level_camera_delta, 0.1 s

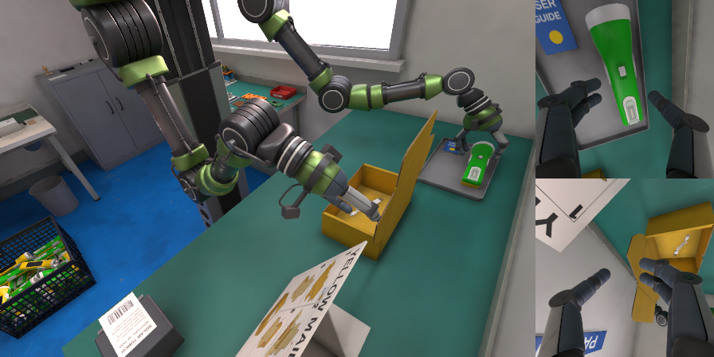R 121 344 315, 64 77 4, -43 31 85, 40, tips 0 -29 145, 12 28 146, -12 28 146. L 598 523 670, 24 97 -8, 52 -20 -83, 65, tips 0 42 146, 12 -40 147, -12 -40 147. Base. Camera 602, -8 63 77, 99 12 0

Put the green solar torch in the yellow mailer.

R500500500500500500500t500501500i500500500m500501500 L504499499497487507501t500500500i500499500m500499500
